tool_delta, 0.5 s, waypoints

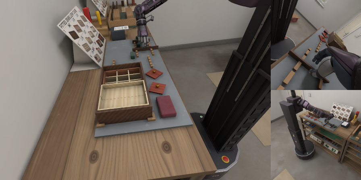R 36 404 875, 1 100 -3, 10 -3 -99, 24, tips 13 21 104, 20 57 106, 5 58 105, -8 34 56, -18 33 50. Base. Camera 1319, -5 68 73, 100 7 0

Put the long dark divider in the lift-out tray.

R500499520500500501482t500508500i500487499m500490500r500500500l500500500 B500500500
